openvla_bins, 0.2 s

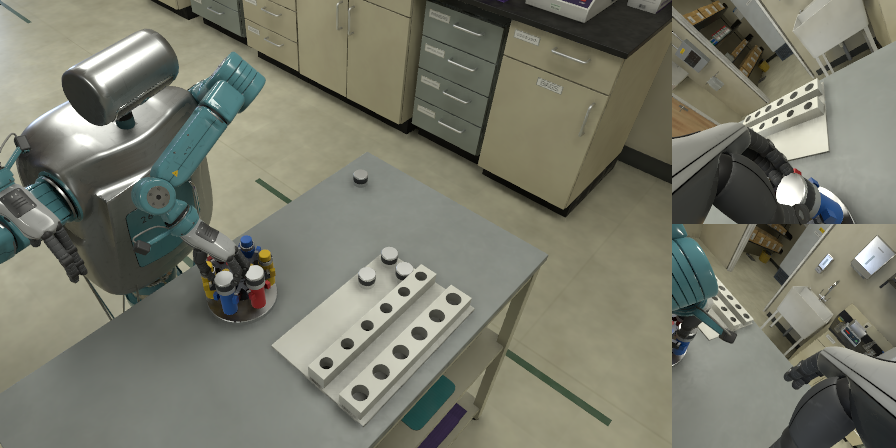R -467 53 931, 0 71 70, 82 40 -41, 96, tips 15 -12 123, 21 106 124, 4 106 125. L -230 108 1132, 2 71 70, -99 -11 13, 33, tips 16 -23 124, 21 -71 125, 4 -71 125. Base. Camera 1016, 1 -71 -70

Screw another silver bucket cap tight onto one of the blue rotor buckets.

128 128 128 128 128 128 255 128 128 128 128 128 128 128 128 128 128 128 128 129 174 173 45 129 121 126 128 133 126 128 131 127 128 128 128
